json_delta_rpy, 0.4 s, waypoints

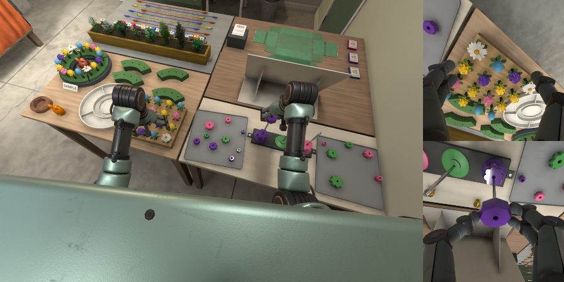R 549 -201 196, 30 2 -95, -8 100 0, 41, tips 0 -29 145, 12 30 147, -12 29 146. L 451 291 172, 10 5 -99, -43 90 0, 112, tips 0 65 145, 12 -64 147, -12 -64 147. Base. Camera 115 7 815, 43 5 -90, 10 -99 0

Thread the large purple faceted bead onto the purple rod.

{"right": {"position": {"x": -0.1, "y": 0.4, "z": -12.1}, "grip": 0.21, "thumb": {"thumb_x": 0.0, "thumb_y": 10.9, "thumb_z": -3.0}, "index": {"index_x": 0.0, "index_y": -9.6, "index_z": -2.5}, "middle": {"middle_x": 0.0, "middle_y": -8.3, "middle_z": -2.0}}, "left": {"position": {"x": 0.1, "y": 0.2, "z": -0.2}, "grip": 0.88, "thumb": {"thumb_x": 0.0, "thumb_y": -0.5, "thumb_z": 0.2}, "index": {"index_x": 0.0, "index_y": -0.8, "index_z": 0.1}, "middle": {"middle_x": 0.0, "middle_y": -0.8, "middle_z": 0.1}}, "base": {"forward": -0.3, "left": 0.2, "turn_left": 0.0}}
